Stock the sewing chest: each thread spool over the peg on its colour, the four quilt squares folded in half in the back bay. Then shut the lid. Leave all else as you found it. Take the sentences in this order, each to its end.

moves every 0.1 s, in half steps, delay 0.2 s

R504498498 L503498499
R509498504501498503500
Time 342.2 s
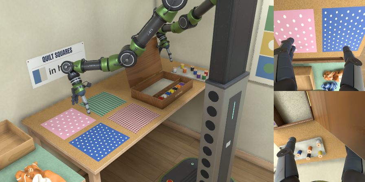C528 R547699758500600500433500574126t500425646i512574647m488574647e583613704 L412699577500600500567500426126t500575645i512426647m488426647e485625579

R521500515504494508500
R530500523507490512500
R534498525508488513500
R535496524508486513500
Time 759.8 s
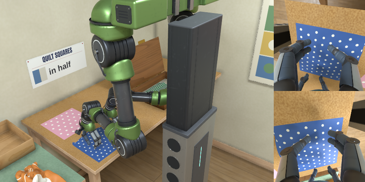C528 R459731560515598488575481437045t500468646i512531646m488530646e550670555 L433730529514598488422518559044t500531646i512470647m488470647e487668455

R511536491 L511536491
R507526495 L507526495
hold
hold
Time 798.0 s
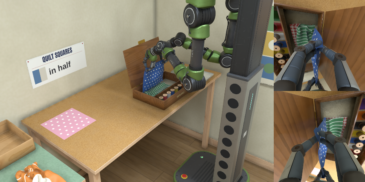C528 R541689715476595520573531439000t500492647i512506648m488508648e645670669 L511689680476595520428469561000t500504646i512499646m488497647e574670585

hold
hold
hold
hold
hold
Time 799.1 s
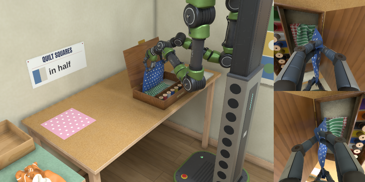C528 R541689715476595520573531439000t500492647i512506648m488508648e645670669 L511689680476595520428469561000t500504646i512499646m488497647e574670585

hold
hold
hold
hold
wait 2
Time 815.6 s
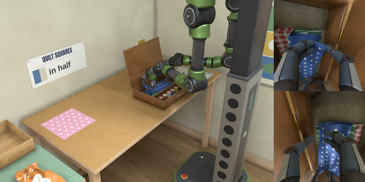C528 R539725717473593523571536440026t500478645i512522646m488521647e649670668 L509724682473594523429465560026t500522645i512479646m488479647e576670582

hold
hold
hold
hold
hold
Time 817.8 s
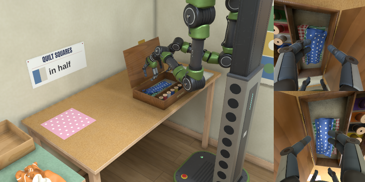C528 R545702712489599509575514436044t500469645i512531646m488530647e644670669 L515702677489599509424486564044t500531646i512470647m488470647e573670586

hold
hold
R501498498
hold
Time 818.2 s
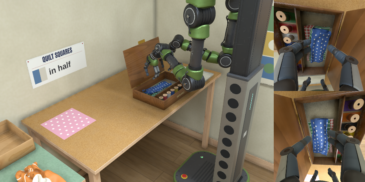C528 R547699710493600506576509436044t500469645i512531646m488530647e643670670 L517699675493600506424491565044t500531646i512470647m488470647e573670587

B500501500
B500506500
B500512500
B500519500
L498500493501500498500 B500525500
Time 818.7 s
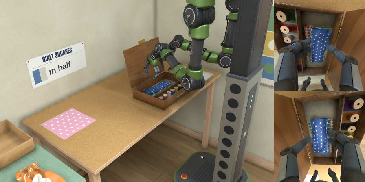C528 R547699710493600506576509436044t500469645i512531646m488530647e642670669 L517699675493600505424491565044t500531646i512470647m488470647e572670587

B501531500
B501536500
B500542501
B500547501
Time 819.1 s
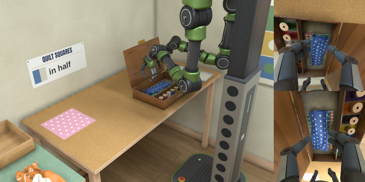C528 R540699702493600506576509436044t500469645i512531646m488530647e636670661 L510699667493600506424491565044t500531646i512470647m488470647e566670579

B501551500
B501555500
B500559501
B500563501
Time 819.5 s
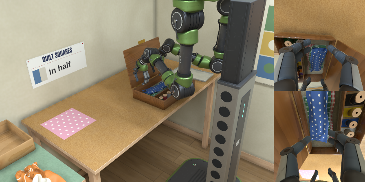C528 R527699687493600506576509436044t500469645i512531646m488530647e622670646 L497699652493600506424491564044t500531646i512470647m488470647e553670564

B501566500
B501568500
B501569501
B501570501
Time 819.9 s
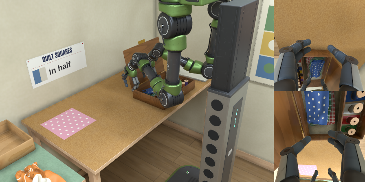C528 R509699666493600506576509436044t500469645i512531646m488530647e605670626 L479699631493600506424491564044t500531646i512470647m488470647e535670543

B501571500
B501571500
B501570501
B500568501
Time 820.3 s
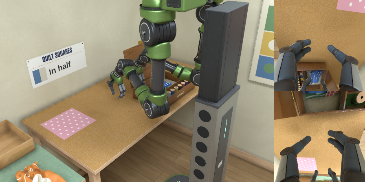C528 R488699643493600506576509436044t500469645i512531646m488530647e584670603 L459699608493600506424491564044t500531646i512470647m488470647e515670520

B500567501
B501564500
B501561500
B501558500
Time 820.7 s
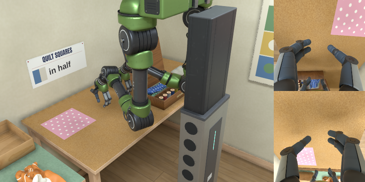C528 R468699620494600506576509436044t500469645i512531646m488530647e565670580 L439699585493600506424491564044t500531646i512470647m488470647e495670497

B500555501
B500550501
L503498500 B500545500
B501540500
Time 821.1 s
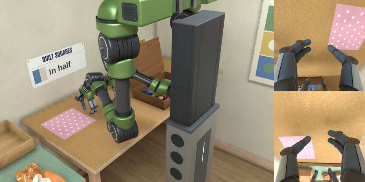C528 R451699601494600506576509436044t500469645i512531646m488530647e548670561 L422699565493600506424491564044t500531646i512470647m488470647e478670478

B501535500
B501529501
B500522500
B500516500
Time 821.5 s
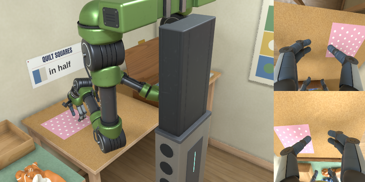C528 R440699587494600506576509436044t500469645i512531646m488530647e536670548 L410699551493600506424491564044t500531646i512470647m488470647e467670465

B500510500
hold
hold
hold
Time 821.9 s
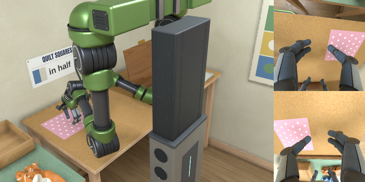C528 R434699581494600506577509436044t500469645i512531646m488530647e531670542 L405699546493600506424491564044t500531646i512470647m488470647e462670459

R496508507499500499500 L495508509499500499500
R487518515496500496500 L485518514496500496500
R476532527494500492500 L474532525494500492500
R469544537492500490500 L468546533492500490500
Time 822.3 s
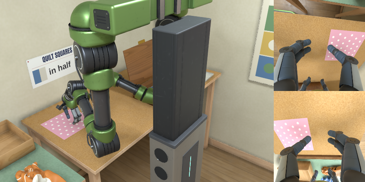C528 R435700582494600505577508436044t500469645i512531646m488530647e530670542 L405700547494600505424492564044t500531646i512470647m488470647e461670460

R467554543491500489500 L462554539491500489500
R466558544491500489500 L461558540491500489500
R465560542491502489500 L464560540491500489500
R467562537491502489500 L467562537491500489500
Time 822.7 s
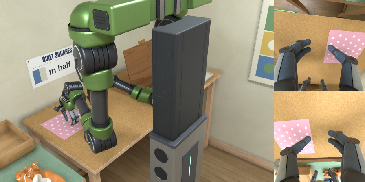C528 R430706587499600502577502436044t500469645i512531646m488530647e524669545 L400706551498600501423498564044t500531646i512470647m488470647e457670466

R468564536490500491500 L468564533491500489500
R471566533490500491500 L466564532491500489500
R470568530491500489500 L469566529491500489500
R470566527491500489500 L470566527491502489500
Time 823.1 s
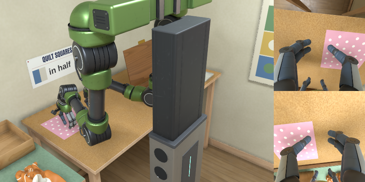C528 R425716593505600496576493436044t500469645i512531646m488530647e514668550 L394716557505600496423506564044t500531646i512470647m488470647e451668475

R474558523492500490500 L476560521492500490500
R481546515493500493500 L481548515494500492500
R489528509 L488528508
R496514502499500499500 L496512502
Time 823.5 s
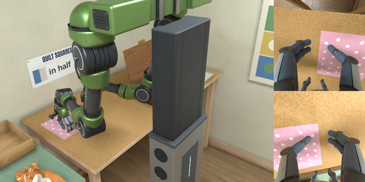C528 R420727598511599490576485436044t500469645i512531646m488530647e505665555 L389727562511599490424515564044t500531646i512470647m488470647e445664484

hold
hold
hold
hold
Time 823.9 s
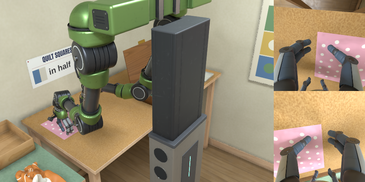C528 R418731599513598488575482437044t500469645i512531646m488530647e502663556 L388731563513598489425518563044t500531646i512470647m488470647e442663487

hold
hold
L500498500
hold
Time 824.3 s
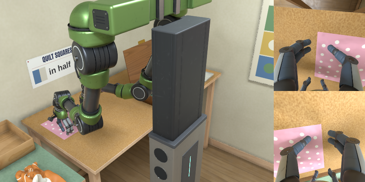C528 R418731599513598489575483437044t500469645i512531646m488530647e502663556 L388731563513598489425518563044t500531646i512470647m488470647e442663487

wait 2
R500504500 L499504499
R499510501 L497512500
R496520502 L496522502
R493526502 L495528503
R493526502 L495526503
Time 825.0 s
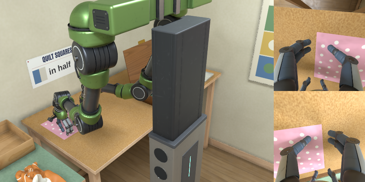C528 R418732599513598489575483437044t500469645i512531646m488530647e502663557 L387732563513598489425517563044t500531646i512470647m488470647e442663487

R494522500 L496522502
R504514496 L504514496
R514508488 L514508488
R526506477t500498501 L526508477t500502501
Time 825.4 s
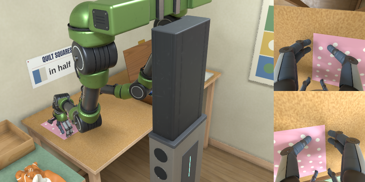C528 R417736600513599489575483437043t500470645i512531646m488530647e500662557 L386736564513599489425517563043t500530645i512470647m488470647e441662489

R537506468t500499501 L535508470
R545508462 L543508461t500499500
R550510459t500504500 L549510458t500495500
R550510459t500506500 L550510456
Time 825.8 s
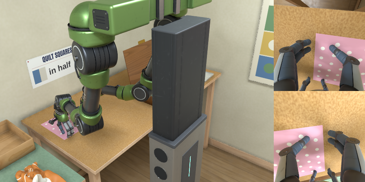C528 R419736597512599490576485436050t500464646i512531646m488530647e503664556 L389736562512599490424515564050t500537646i512470647m488470647e443663486

R550508459t500507500 L550510456t500492499
R549508461t500507500 L549510455t500491499
R549508461t500507500 L547510456t500490499
R549508461t500507499 L549508458t500490499
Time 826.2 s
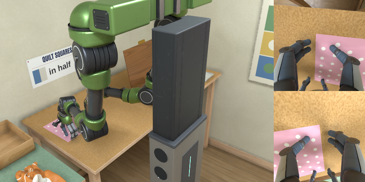C528 R426736592511599490576485436048t500465646i512531646m488530647e510667552 L395736556512599491424515564049t500536646i512470647m488470647e448666479

R549508461 L549508458
R549508461 L549508458t500493500
R549506461 L547506459
R546506461 L547506459
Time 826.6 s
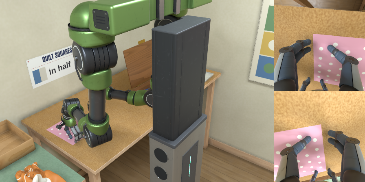C528 R433736586512599490576485436044t500469645i512531646m488530647e518669548 L402736551512599490424515564043t500530645i512470647m488470647e453668472

R546506461 L547506459
R546506461t500502500 L546506458t500497500
R548506462 L545506459
R541506467 L541508464
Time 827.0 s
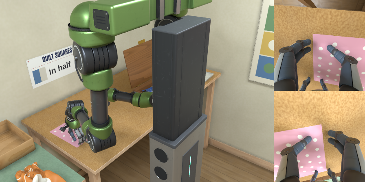C528 R439736581512599490576484437043t500470645i512531646m488530647e525670544 L409736545512599490424516564042t500529645i512470647m488470647e457670466

R535506473t500501501 L534508468t500498499
R525506482
R516506488
L509506490t500497500
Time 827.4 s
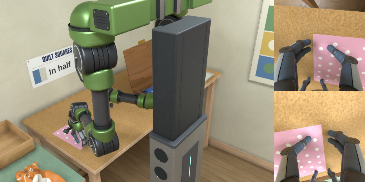C528 R444736576512599490576485437045t500469646i512531646m488530647e531670542 L414736541512599490424516564044t500531645i512470647m488470647e461670460

Lt500497500
hold
Rt500505499
B496501500
Rt500505499 Lt500497500 B486501500
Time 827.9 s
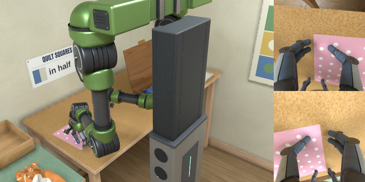C528 R445736576511599490576485436047t500467646i512531646m488530647e533670541 L414736540512599490425516564045t500532645i512470647m488470647e462670459

Rt500505499 B472501500
Lt500495500 B459500500
Rt500506500 Lt500493500 B448500500
Lt500492500 B442501500
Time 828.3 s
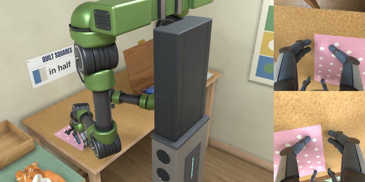C528 R448736573512599490576485436046t500467645i512531646m488530647e537670537 L417736538512599490425515564048t500535645i512470647m488470647e466670454

Lt500492500 B440501500
B443501500
Rt500501500 B450501500
Lt500497500 B461501500
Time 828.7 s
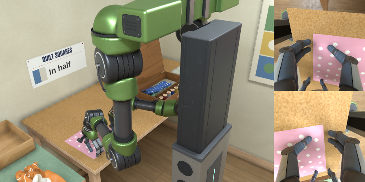C528 R468736555512599490576484437042t500471645i512531646m488530647e556670521 L438736520512599490425516564043t500530646i512470647m488470647e484670438

Rt500499500 Lt500498500 B474500500
Lt500499500 B488500500
hold
Lt500501500
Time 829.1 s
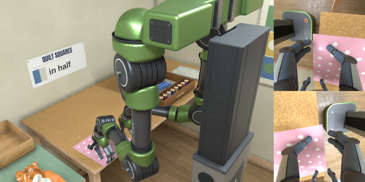C528 R482736543512599489576484437042t500471645i512531646m488530647e569670510 L451736507512599490425516564041t500528646i512470647m488470647e498670427

Rt500498501
Rt500495501 Lt500506501
Rt500492502 Lt500508502
Rt500491502 Lt500510502
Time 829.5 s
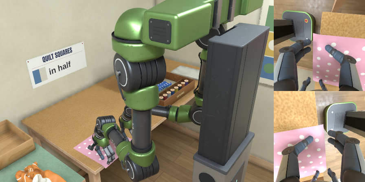C528 R482736544513599489576483437038t500475644i512531646m488530647e569670510 L451736508513599489425517563037t500524644i512470647m488470647e498670427

Rt500491502 Lt500510502
Rt500491502 Lt500510501
Rt500490501 Lt500511501
hold
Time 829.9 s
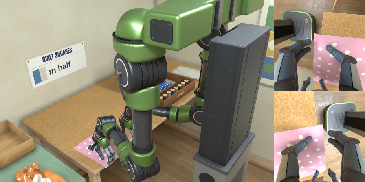C528 R482736543513599489576483437041t500472645i512531646m488530647e569670509 L452736507513599489425517563040t500527645i512470647m488470647e498670427

Rt500489502 Lt500512502
Rt500489502 Lt500512502
Rt500488502 Lt500513502
R500500500500500500500 L500500500t500513502
R503502497t500487502 L501502499t500514502
R508502494 L503502497
R511504491t500490501 L503504497
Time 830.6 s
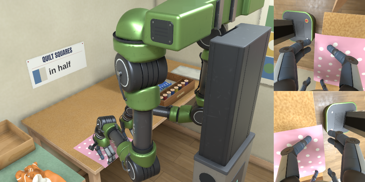C528 R482736543512599489576484437045t500469646i512531646m488530647e569670509 L452736507513599489425517563044t500531645i512470647m488470647e498670426

R512500489 L504500496
R510494492t500494500 L503492497
R507488495500500500500t500497500 L503486497501500501500
R505484497506500505500t500501500 L505484497505500507500t500505500
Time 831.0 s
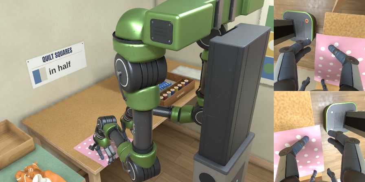C528 R484735542512599490576484437052t500462646i512531646m488530647e571670509 L453735507513599489425517563047t500534646i512470647m488470647e499670426

R508486494512500514500t500506500 L510486492512500514500t500495499
R515490489518500522500t500508499 L518492486518500522500t500491499
R519498488523500529500 L522498482523500529500t500491499
R518502489526500531500 L522502482526500531500
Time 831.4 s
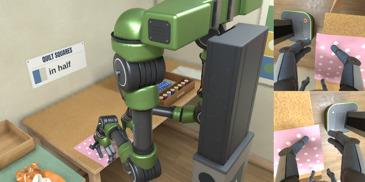C528 R484734541508599493576489436050t500463646i512531646m488530647e574670508 L453734506509599493424511564052t500539646i512470647m488470647e500670423

R514506491527500533500t500502500 L519506485527500533500
R510508492527500533500 L514508488529500534500
R507508495527500533500 L510510492529502534500
R505510494527500533500 L507510495527502533500
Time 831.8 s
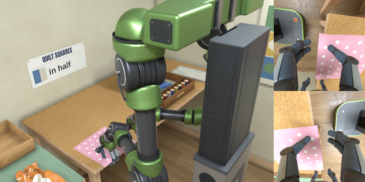C528 R487734540492599507576511436045t500468645i512531646m488530647e586669505 L456734504492599506424490564045t500532645i512470647m488470647e505669411

R505512494527500533500 L505512497529502531500
R504514496527500533500 L505514497529500531500
R503516497527500533500 L504516496529500531500
R501518499527498533500 L503518497527500533500
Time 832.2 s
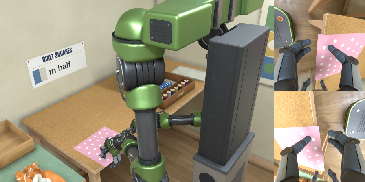C528 R487736540475594522571534439045t500469646i512531646m488530647e595667505 L456736503474594521428466560045t500532645i512470647m488470647e506667402

R500518497527498533500 L501518501529502534500
R499520499529498534500 L500518503529502534500
R497518500527498533500 L499518504527502533500
R494516500523498529500 L499516504524502527500
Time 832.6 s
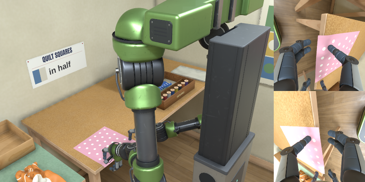C528 R487738540459584536564554446045t500469646i512531646m488530647e599666508 L456739503458584534436446554045t500532645i512470647m488470647e504666397

R494510500515498522500 L500512506518502519500
R496506499 L500506503512502511500
R499502499505500507500 L500502503506500505500
hold
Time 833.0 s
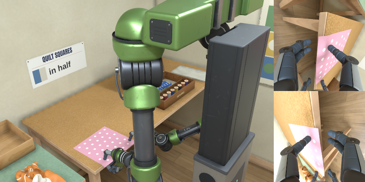C528 R486741541447572545555569453045t500469646i512531646m488530647e598666510 L455741504447572544445431547045t500532645i512470647m488470647e502666399

hold
hold
R496498504 L496500502
R490498508 L492500506
R485498514 L485498511
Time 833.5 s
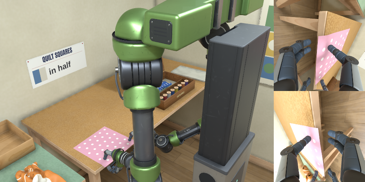C528 R486741541446571546554571454045t500469646i512531646m488530647e597666510 L455741505446571546446429546045t500532645i512470647m488470647e501667399

R481498518 L481498515
R481498518 L481500515
R484498515 L485500514
hold
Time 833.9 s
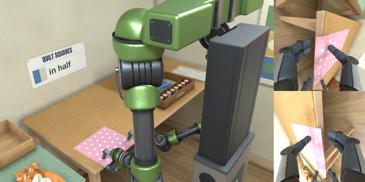C528 R484741542446571546554571454045t500469646i512531646m488530647e596667509 L453741506446571545446429546045t500532645i512470647m488470647e502667401

R495500503
hold
L500498500
hold
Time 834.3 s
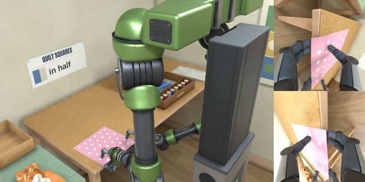C528 R482741544446571546554571454045t500469646i512531646m488530647e594667508 L451741508446571545446429546045t500532645i512470647m488470647e503667403

hold
R503496497t500505500i500495500m500494500 L501498499t500495500i500505500m500505500
L503496497
R505494497t500505500i500495500 L504494496t500495500i500505500m500505500
R505492497t500505500i500495500m500494500 L507492495t500495500i500505500m500505500
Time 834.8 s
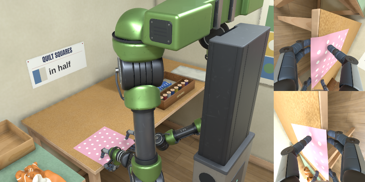C528 R482740544446571546554571454038t500472646i512527646m488527647e594667508 L451741508446571545446429546038t500528645i512473647m488473647e503667403

R507492495t500505500i500495500m500494500 L507492495t500495500i500505500m500505500
R505492494t500505500i500495500m500494500 L507492495t500495500i500505500m500505500
R504492496t500505500i500495500m500494500 L504494496t500495500i500505500m500505500
R504492496t500505500i500495500m500494500 L504494496t500495500i500505500m500505500
